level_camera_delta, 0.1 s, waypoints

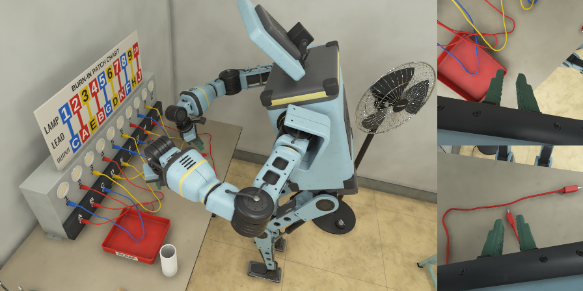R -31 945 1054, 50 87 7, 15 -1 -99, 22. L -143 810 695, -5 97 24, 96 -2 27, 22. Base. Camera 1016, 3 67 74, 100 -5 0

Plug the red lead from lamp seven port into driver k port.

R502514496500495500500 L500499501
